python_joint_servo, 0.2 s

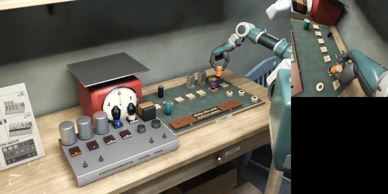R joints 119 117 -102 81 93 -70 -33, 289 -681 162, -2 -2 -100, 100 -9 -2, 19, tips 15 27 124, 23 61 125, 6 62 125, -10 42 56, -22 42 51. Torso joints 728. Base. Camera 234 736 779, 26 -83 -49, -96 -28 -3
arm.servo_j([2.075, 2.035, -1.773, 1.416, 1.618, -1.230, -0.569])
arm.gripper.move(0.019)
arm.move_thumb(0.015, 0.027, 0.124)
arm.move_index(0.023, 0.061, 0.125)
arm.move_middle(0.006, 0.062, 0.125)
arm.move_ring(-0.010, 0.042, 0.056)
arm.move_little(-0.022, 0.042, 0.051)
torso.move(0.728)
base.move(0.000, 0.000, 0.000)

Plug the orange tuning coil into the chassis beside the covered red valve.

arm.servo_j([2.059, 2.081, -1.792, 1.641, 1.559, -1.190, -0.376])
arm.gripper.move(0.004)
arm.move_thumb(0.016, 0.040, 0.121)
arm.move_index(0.022, 0.054, 0.123)
arm.move_middle(0.005, 0.056, 0.122)
arm.move_ring(-0.010, 0.043, 0.056)
arm.move_little(-0.021, 0.041, 0.051)
